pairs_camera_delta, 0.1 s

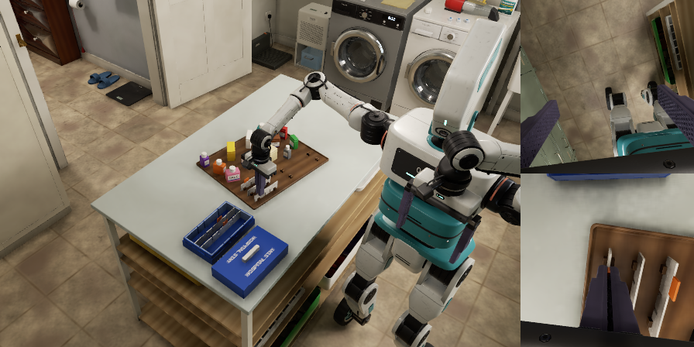R -1 71 1753, -1 75 66, -68 -49 54, 2. L 383 150 1012, -1 75 66, -68 -49 55, 128. Base. Camera 1259, 1 -75 -66

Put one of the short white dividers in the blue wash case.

R: position x=+1 y=-4 z=-4 rotation rx=-0.1 ry=+0.1 rz=+0.0 grip=-2 | L: position x=+0 y=+0 z=+0
